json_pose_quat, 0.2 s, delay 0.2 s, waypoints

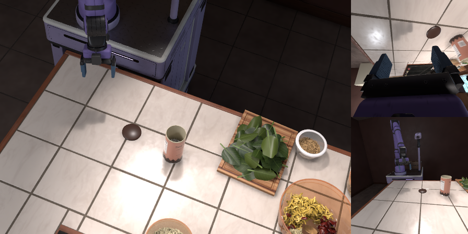R 627 133 196, 30 17 -94, -36 93 5, 94. Camera 1659 693 1622, -55 -13 -82, -36 93 9
{"arm": {"position": [0.627, 0.133, 0.196], "rotation": [0.163, -0.175, 0.969, 0.057], "gripper": 0.094}}

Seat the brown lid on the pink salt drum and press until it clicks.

{"arm": {"position": [0.643, 0.230, 0.117], "rotation": [0.271, -0.289, 0.913, 0.097]}}
